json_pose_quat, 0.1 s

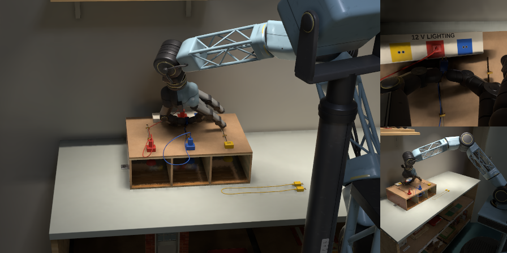R 829 249 120, 33 -26 -91, -22 -96 19, 7, tips 0 -16 158, 30 110 168, 0 14 160, -30 109 168. Base. Camera -853 616 985, 87 -19 -45, -21 -98 2
{"arm": {"position": [0.829, 0.249, 0.120], "rotation": [0.116, 0.973, -0.091, 0.179], "gripper": 0.007, "thumb": [0.000, -0.016, 0.158], "index": [0.030, 0.110, 0.168], "middle": [0.000, 0.014, 0.160], "ring": [-0.030, 0.109, 0.168]}, "base": [0.000, 0.000, 0.000]}

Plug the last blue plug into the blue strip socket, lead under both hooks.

{"arm": {"position": [0.828, 0.234, 0.119], "rotation": [0.116, 0.973, -0.091, 0.178], "gripper": 0.000, "thumb": [0.000, -0.014, 0.157], "index": [0.030, 0.109, 0.169], "middle": [0.000, 0.010, 0.159], "ring": [-0.030, 0.110, 0.169]}}
